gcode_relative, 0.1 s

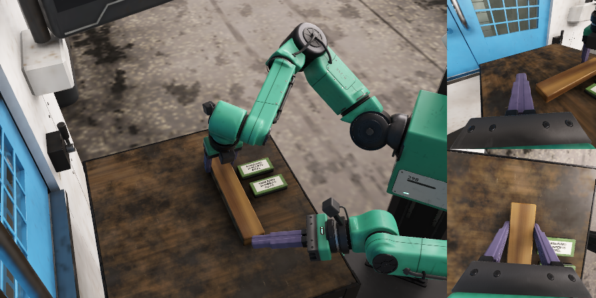R 247 -520 19, -24 -24 -94, -71 70 0, 49. L 448 -329 80, 34 -91 -25, -94 -35 0, 0. Camera 901 -151 847, -61 -33 -72, -44 90 -4

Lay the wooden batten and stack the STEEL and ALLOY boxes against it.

T1 G91 G1 X0.5 Y-0.6 Z6.0 A0.0 B0.0 C0.0 S39.1
T2 G91 G1 X0.0 Y0.0 Z0.0 A0.0 B0.0 C0.0 S0.4
